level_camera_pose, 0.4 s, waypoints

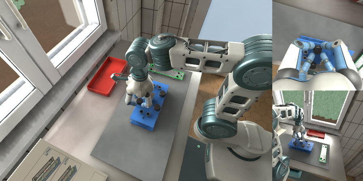R 7 551 347, 0 100 0, 81 0 59, 33, tips 0 -26 158, 27 0 157, 0 26 157, -27 0 157. Base. Camera 1570, -1 81 59, 100 2 0
R502638337500600500581500559033t500500500i500500500m500500500r500500500 B500500500

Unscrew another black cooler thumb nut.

R502639337500600500581500559028t500503499i498500500m500498500r504500500
